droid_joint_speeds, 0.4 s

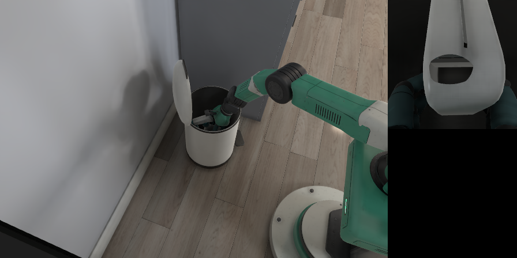R joints 33 100 51 53 24 -24, 620 -271 192, 38 14 -92, 52 -85 8, 30, tips 19 -22 147, 18 24 146, -18 28 147, -18 -28 146. Torso joints 482. Camera 431 441 1336, 19 -50 -84, -94 -34 -1

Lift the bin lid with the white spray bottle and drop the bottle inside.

[0.00, 0.01, -0.02, -0.02, 0.00, 0.02, 0.60, 0.000, -0.026, 0.000, 0.000, 0.024, 0.000, 0.000, 0.014, 0.000, 0.000, -0.012, 0.000, -0.001]
